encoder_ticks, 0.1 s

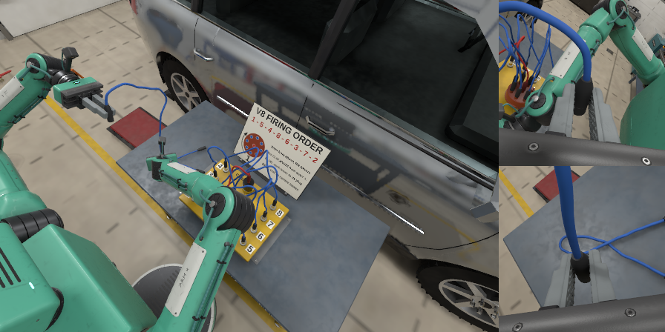R joints 111 -13 -117 91 58 -25 -100, 509 327 196, 31 68 -66, 86 -50 -11, 15. L joints 139 88 -105 113 -19 67 -26, 418 314 536, 15 -95 -27, -91 -24 35, 15. Torso joints 700. Base. Camera 305 -279 1023, 43 30 -85, 64 -76 6
3314,1904,720,3081,2712,1769,906,15,3632,3044,851,3334,1835,2816,1750,15,700,0,0,2048

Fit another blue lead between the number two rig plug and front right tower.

3336,1935,740,3128,2698,1727,943,0,3596,3040,837,3347,1830,2794,1689,0,700,0,0,2048
